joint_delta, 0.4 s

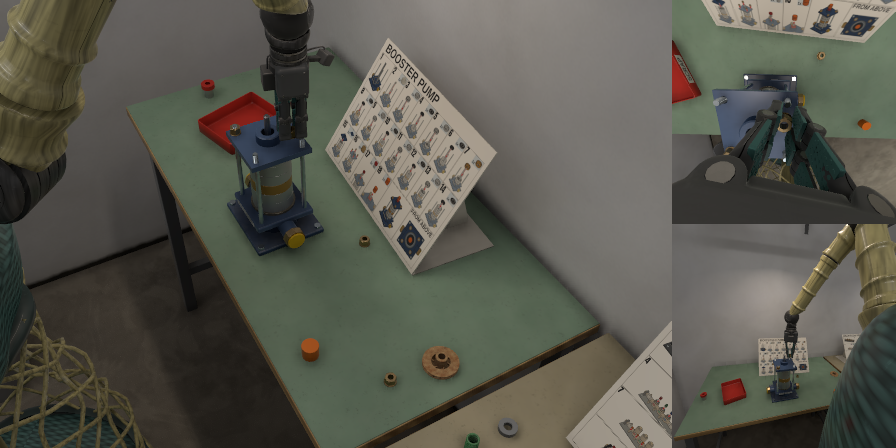R joints 170 28 -29 129 -36 -33 -119, 459 -521 268, -1 1 -100, -91 -42 1, 15. Torso joints 705. Base. Camera -584 -813 1112, 69 14 -71, 20 -98 0

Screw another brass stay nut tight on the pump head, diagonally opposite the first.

R499502499497500499499495 B500500500
